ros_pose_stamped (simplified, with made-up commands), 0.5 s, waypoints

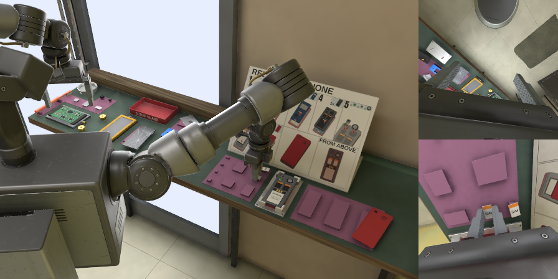R 371 -571 23, 0 0 -100, 83 -56 0, 18. L 387 -16 331, 0 0 -100, 0 100 0, 110. Base. Camera -608 -363 941, 79 -4 -61, -6 -100 -1
right_pose: {position: {x: 0.3713, y: -0.5708, z: 0.0231}, orientation: {x: -0.883, y: -0.470, z: 0.002, w: 0.000}}
right_gripper: {position: 0.0176}
left_pose: {position: {x: 0.3866, y: -0.0157, z: 0.3306}, orientation: {x: 0.000, y: -1.000, z: 0.000, w: 0.000}}
left_gripper: {position: 0.1100}
base: {forward: 0.0000, left: 0.0000, turn_left: 0.000}

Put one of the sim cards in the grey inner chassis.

right_pose: {position: {x: 0.3637, y: -0.5791, z: 0.0518}, orientation: {x: -0.928, y: -0.374, z: 0.002, w: 0.000}}
right_gripper: {position: 0.0166}
left_pose: {position: {x: 0.3859, y: -0.0151, z: 0.3310}, orientation: {x: 0.000, y: -1.000, z: 0.000, w: 0.000}}
